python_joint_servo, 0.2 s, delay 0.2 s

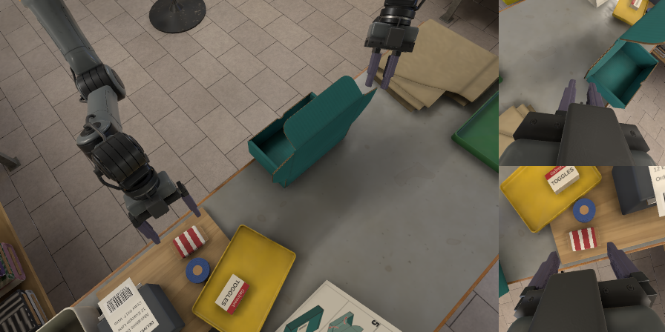R joints 38 4 13 81 -23 -93 15, 683 -341 87, 44 -5 -90, -11 -99 0, 93. L joints 74 19 -17 25 -78 -27 21, 753 220 154, 40 -58 -71, -81 -59 3, 24. Torso joints 273. Base. Camera 929 -282 722, -35 22 -91, 65 76 -6
right.servo_j([0.658, 0.071, 0.225, 1.419, -0.399, -1.630, 0.260])
right.gripper.move(0.093)
left.servo_j([1.292, 0.327, -0.303, 0.442, -1.358, -0.469, 0.360])
left.gripper.move(0.024)
torso.move(0.273)
base.move(0.000, 0.000, 0.000)

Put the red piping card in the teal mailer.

right.servo_j([0.676, 0.100, 0.210, 1.304, -0.395, -1.533, 0.243])
left.servo_j([1.291, 0.327, -0.302, 0.444, -1.358, -0.469, 0.361])
